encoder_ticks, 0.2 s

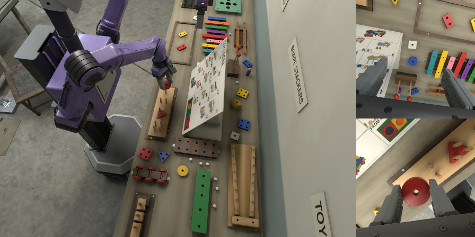R joints 156 -6 53 98 -10 -76 -63, 403 51 122, 17 -11 -98, -50 -86 1, 47. L joints 159 14 6 64 24 -117 39, 530 321 303, 0 0 -100, 0 100 0, 94. Torso joints 585. Base. Camera 551 -605 950, -6 49 -87, 99 14 1
3817,1979,2653,3168,1939,1188,1332,47,3856,2202,2120,2782,2323,718,2491,94,585,0,0,2048

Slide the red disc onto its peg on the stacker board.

3775,1955,2672,3171,1888,1227,1374,38,3855,2201,2120,2780,2324,717,2492,94,585,0,0,2048
